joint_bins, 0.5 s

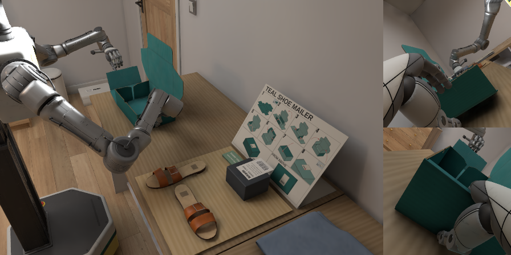R joints 36 45 -39 105 96 -64 -51, 557 -112 21, -1 25 -97, -8 96 25, 5, tips 17 39 133, 25 60 135, 7 62 134, -11 62 131. L joints 13 57 4 87 136 -88 -76, 512 380 121, 6 -69 -72, -6 72 -69, 55, tips 13 -16 134, 25 -87 136, 7 -87 135, -11 -88 131. Torso joints 702. Base. Camera 163 -1292 857, 37 73 -57, 89 -45 0

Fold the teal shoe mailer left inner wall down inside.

128 128 128 128 128 128 128 1 128 128 128 128 128 128 128 128 128 128 128 128 128 117 121 120 113 126 115 175 128 130 128 128 126 128 128 126 128 128 126 128 128 128 128 128
